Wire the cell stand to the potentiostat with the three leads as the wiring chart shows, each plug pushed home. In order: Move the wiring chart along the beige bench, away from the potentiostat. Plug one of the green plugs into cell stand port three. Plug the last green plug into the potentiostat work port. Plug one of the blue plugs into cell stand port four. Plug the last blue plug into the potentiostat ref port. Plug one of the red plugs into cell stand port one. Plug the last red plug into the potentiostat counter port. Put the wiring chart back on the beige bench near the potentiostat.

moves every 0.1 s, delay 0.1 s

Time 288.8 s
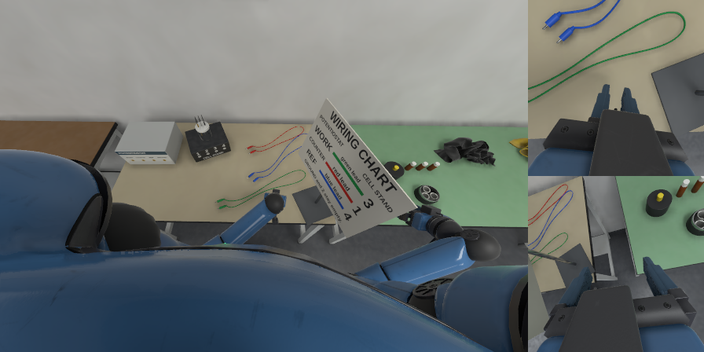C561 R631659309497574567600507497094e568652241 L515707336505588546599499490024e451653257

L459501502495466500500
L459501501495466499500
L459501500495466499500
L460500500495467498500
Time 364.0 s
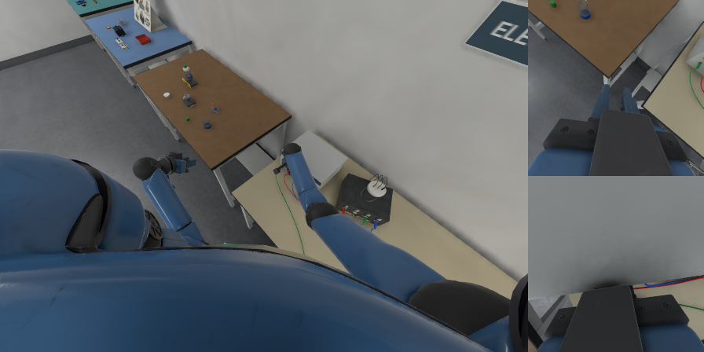C561 R539711374512599511569500427011e548634291 L421663360519575563596500471024e451653263

hold
hold
hold
R500500499
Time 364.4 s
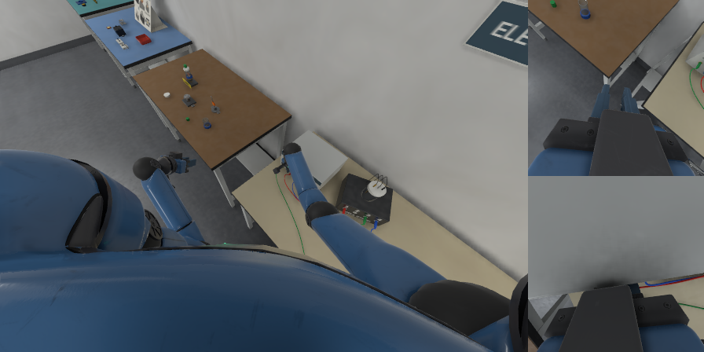C561 R539710374512599511568500427024e548634291 L421663360519575563596500471024e451653263

hold
hold
hold
R499496499501500499500
R499490496
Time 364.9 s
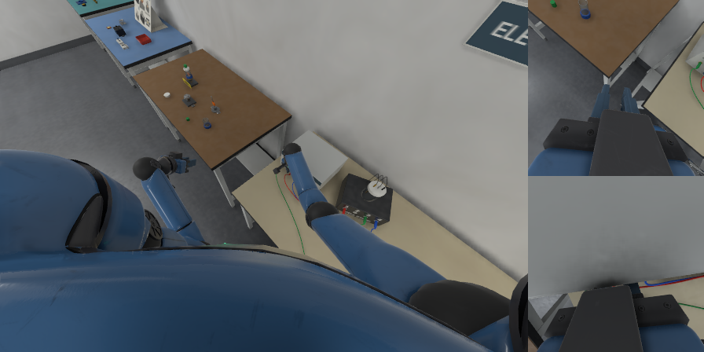C561 R539710373513598512568500427024e548635290 L421663360519575563596500471024e451653263

R504484487502501497500
R511481476504503496500
R524487464503506497500
R536496456502508498500
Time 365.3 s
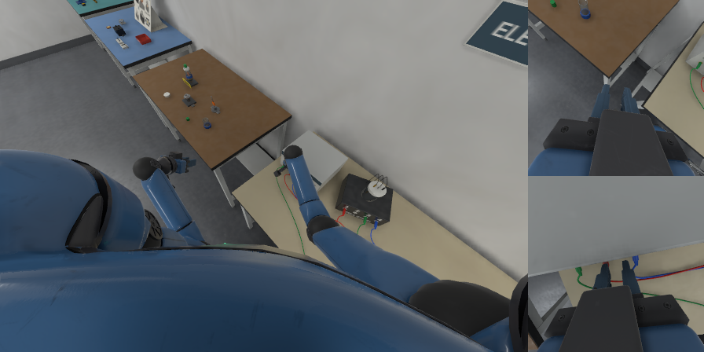C561 R543703366517597515566501425024e549640281 L422664360519575563596500471024e451653263

R541501453501509498500
R541503452501509497500
R541503453501509497500
R542502455501509497500
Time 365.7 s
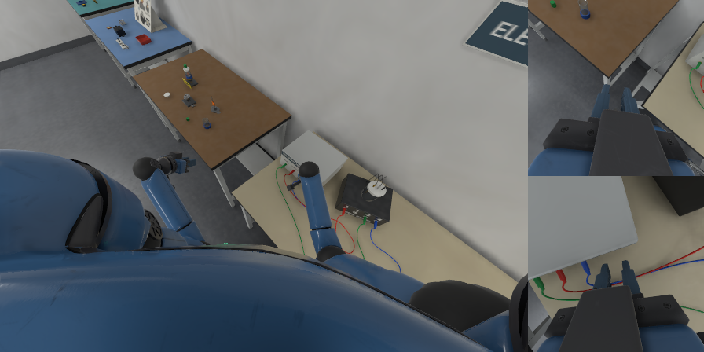C561 R560703346522596515555501417024e556650260 L421663361519575563596500471024e451653263

R543502458501508496500
R541502463501507496500
R532502473501506497500
R522502483500504498500
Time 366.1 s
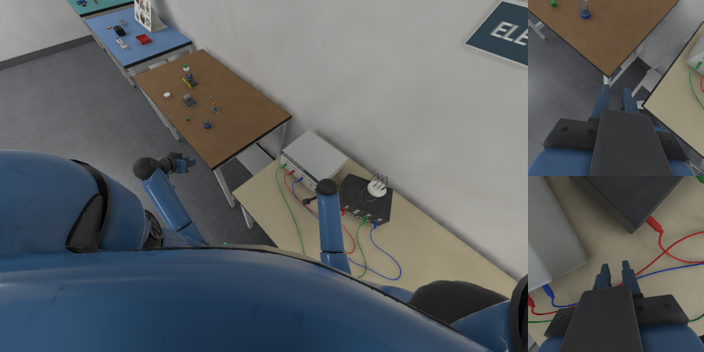C561 R578704329528595514545500411024e559653242 L422663361519575563596500471024e451653263

R511501493
R503500499
R500500500
R499500500500501500500
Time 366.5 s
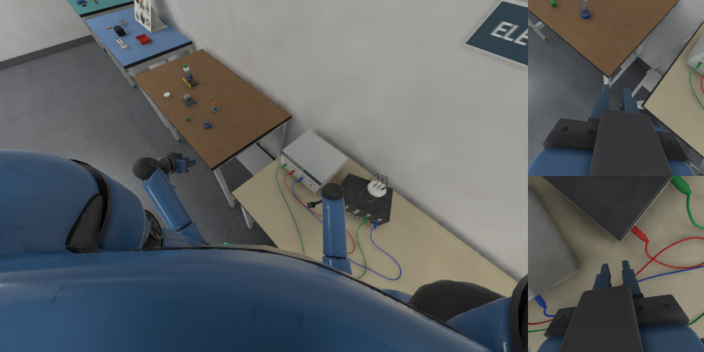C561 R583705326529595514543500410024e559653238 L422663360519575563596500471024e451653263

hold
hold
hold
B497503498
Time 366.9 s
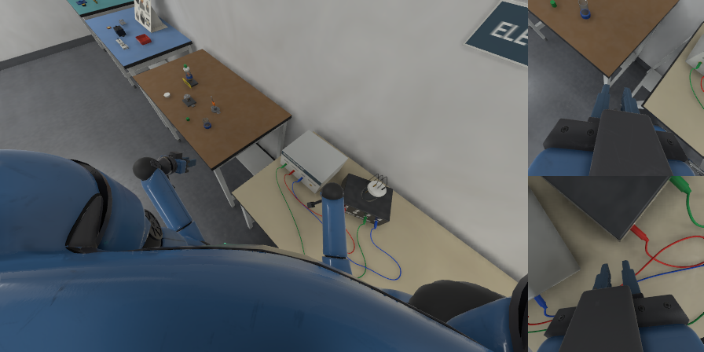C561 R582705326529595513542500409024e559653238 L422663361519575563596500471024e451653263

B492508495
B486514491
R498498498 B481520487
B476524484
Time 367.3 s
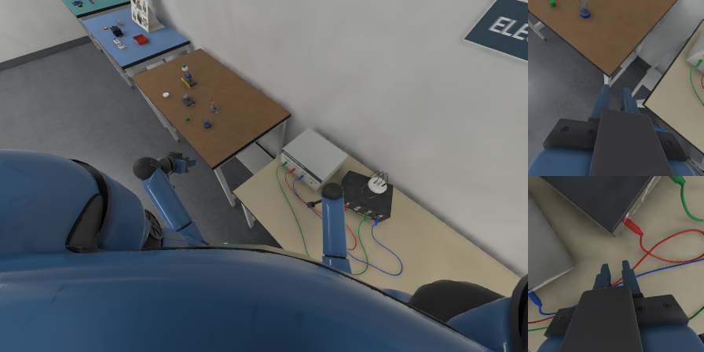C561 R582705326529595513542500409024e559653239 L421663360519575563596500472024e451653262

B472528482
B469531480
B468533478
B467533477
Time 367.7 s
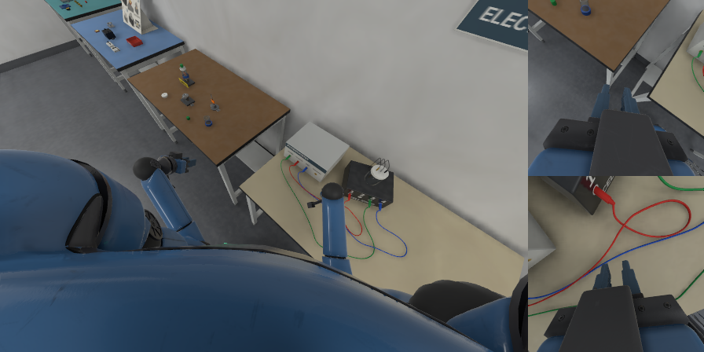C561 R582705326529595513542500409024e561653241 L421663361519575563596500472024e453653264

B467534477
B468533478
B470530480
B473527482
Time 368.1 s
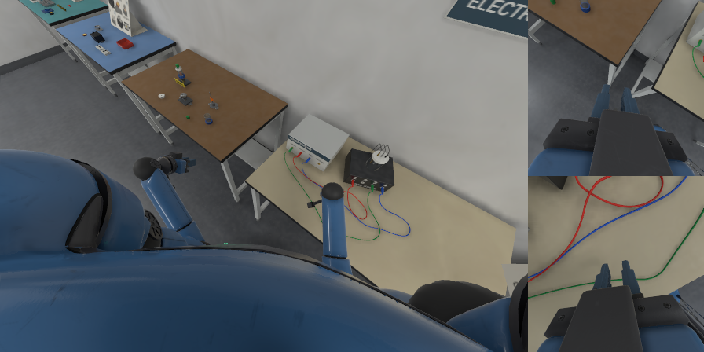C561 R583704326529595514542500409024e560653239 L422663361519575563596500472024e451653263

B477523484
B482519487
B487513491
B493507495
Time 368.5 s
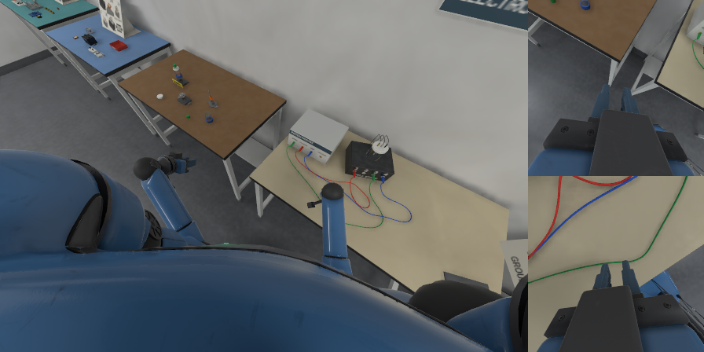C561 R583704326529595514542500409024e561653240 L422663361519575563596500471024e452653264

hold
hold
hold
hold
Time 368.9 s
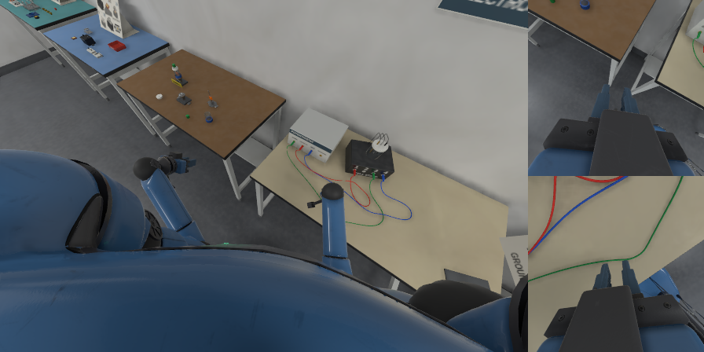C561 R582705326529595514542500409024e559653238 L421663360519575563596500471024e451653263

R499499499
hold
hold
hold
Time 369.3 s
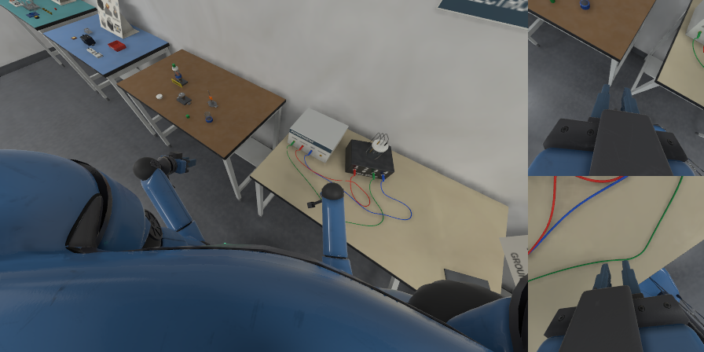C561 R583704326529595514542500409024e560653239 L422663361519575563596500472024e451653263

hold
R508501495500501500526
R517501488501503499500
R530501478501506498500
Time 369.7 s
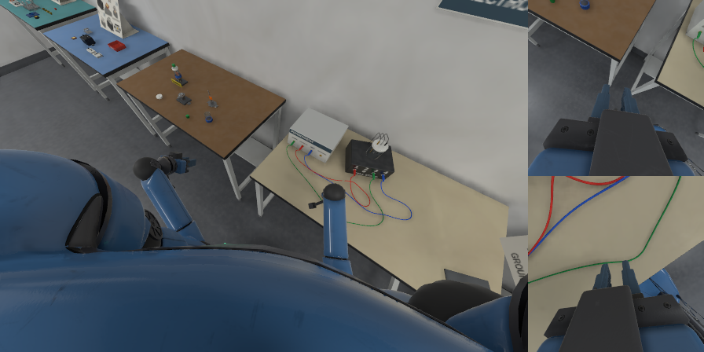C561 R586705323530594513540500409024e559653236 L421664360519575563596500471024e451653263

R541501471501507497500
R547502467501508496500
R550502465501509495500
R551503464501509495500
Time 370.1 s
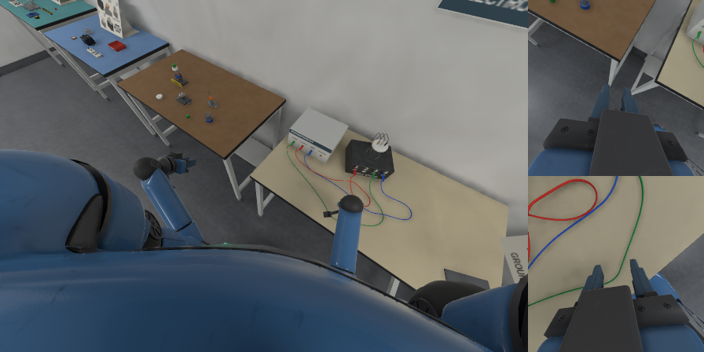C561 R603706312535593511531500405050e557652231 L422663361519575563596500471024e451653263

R551502464501509496500
R550502464500509495500
R550502463500509495500
R550502463500509495500
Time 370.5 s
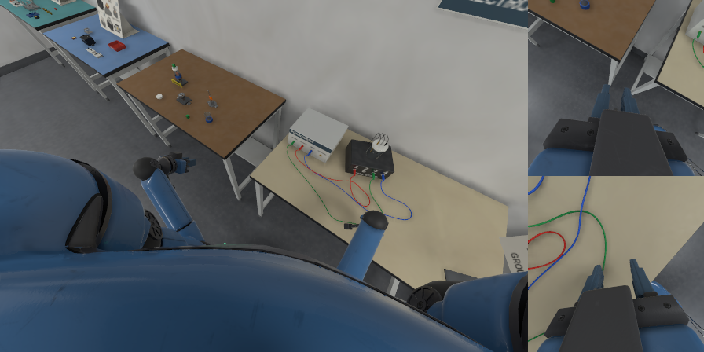C561 R626707296542591507518500402050e553652228 L422663360519575563596500471024e451653263

R550502463500509494500
R550501463500509494500
R550501462500508495500
R550501462499508495500
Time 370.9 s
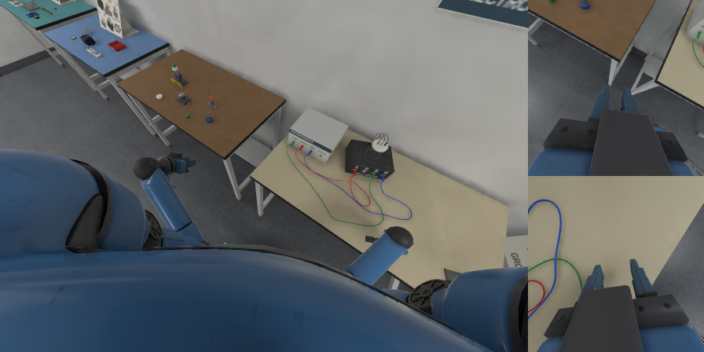C561 R648708280549587502504500400050e553652233 L422663361519575563596500471024e451653263

R550501462499509494500
R550501462499508493500
R550501461499508494500
R549500460499509494500
